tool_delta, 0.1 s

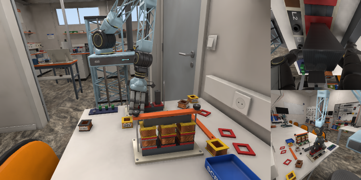R -29 378 773, -23 97 -5, 12 -2 -99, 48, tips 0 -37 159, 30 106 171, 0 34 161, -30 109 168. Camera 430, -2 34 94, 100 6 0

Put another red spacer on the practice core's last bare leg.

R500500500500500500503t500498503i500506496m500502501r500500500
